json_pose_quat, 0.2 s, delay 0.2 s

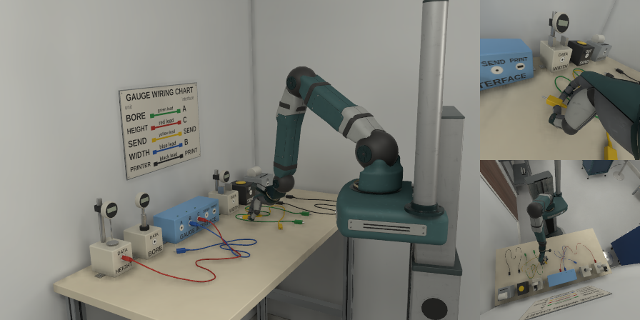R 526 -274 27, 46 19 -87, 38 -93 0, 4, tips 19 33 107, 18 59 108, 7 44 65. Base. Camera 9 1314 626, 32 -92 -22, -95 -32 -3
{"arm": {"position": [0.526, -0.274, 0.027], "rotation": [0.050, -0.947, -0.187, -0.255], "gripper": 0.004, "thumb": [0.019, 0.033, 0.107], "index": [0.018, 0.059, 0.108], "middle": [0.007, 0.044, 0.065]}, "base": [0.000, 0.000, 0.000]}

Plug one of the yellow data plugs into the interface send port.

{"arm": {"position": [0.527, -0.273, 0.045], "rotation": [0.049, -0.948, -0.187, -0.254], "gripper": 0.000, "thumb": [0.019, 0.043, 0.101], "index": [0.020, 0.049, 0.102], "middle": [0.007, 0.044, 0.063]}}
